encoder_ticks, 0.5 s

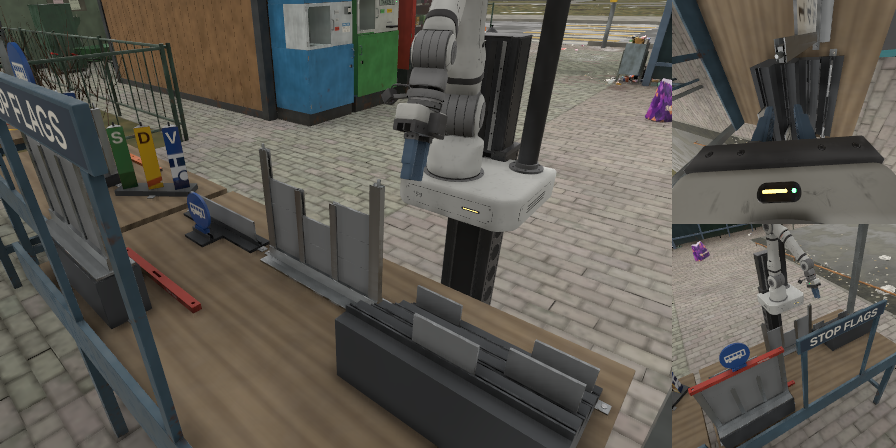R joints -16 -3 133 -1 26 -72, 455 113 1106, 37 10 -92, -93 3 -37, 28. Torso joints 553. Base. Camera 1111 521 1415, -64 -60 -48, -67 74 -3
1865,2018,3566,2038,2349,1224,28,553,0,0,2048

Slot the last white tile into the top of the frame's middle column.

1716,2159,3570,2037,2213,1375,28,553,0,0,2048
